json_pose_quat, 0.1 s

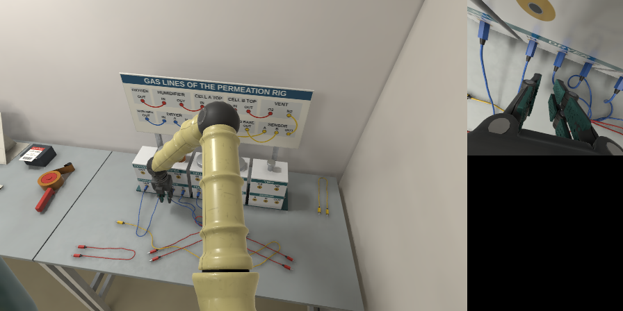R 821 -161 946, 8 -2 -100, -39 -92 -1, 26. Camera -8 -194 1945, 69 -25 -68, -32 -95 3
{"arm": {"position": [0.821, -0.161, 0.946], "rotation": [0.003, 0.979, -0.201, 0.041], "gripper": 0.026}}

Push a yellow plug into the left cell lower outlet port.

{"arm": {"position": [0.806, -0.129, 0.955], "rotation": [0.001, 0.994, -0.100, 0.037]}}
